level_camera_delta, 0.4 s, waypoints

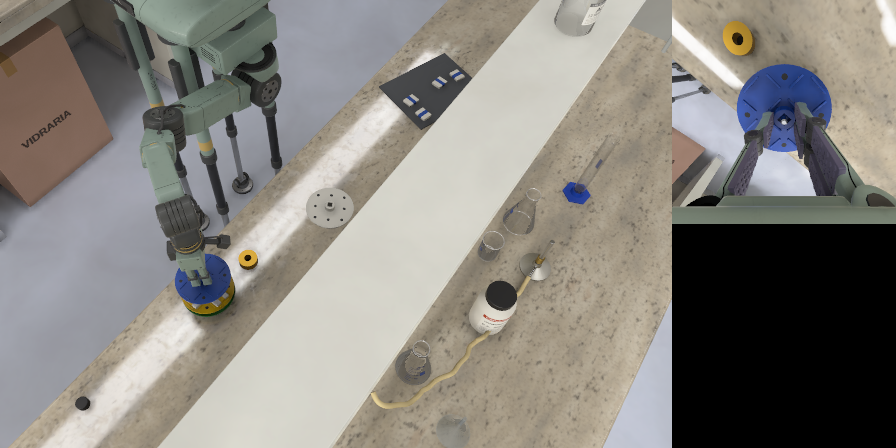R -288 1198 588, 0 100 0, 16 0 -99, 26. Base. Camera 2219, 2 86 52, 100 -2 0

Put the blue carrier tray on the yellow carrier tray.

R500536500500502500497 B500500500
